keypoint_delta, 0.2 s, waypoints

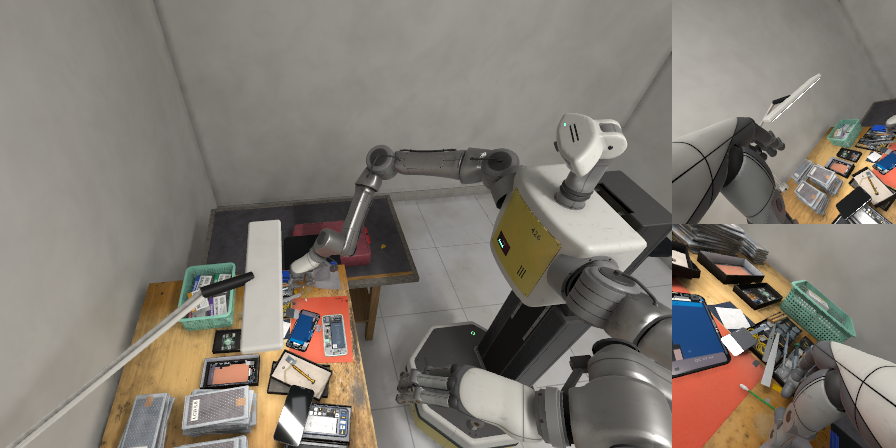R -121 1104 787, 0 100 1, -97 0 -23, 5, tips 17 35 122, 18 66 124, 7 47 80, -11 44 71. L 163 579 198, -35 93 14, 87 38 -33, 104, tips 9 10 133, 25 -112 135, 6 -113 135, -11 -113 131. Camera 1124, 0 70 71, 100 0 0

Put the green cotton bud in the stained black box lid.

R501514500494501500503501502t500500500i500499500m500500500r500500499 L500500500
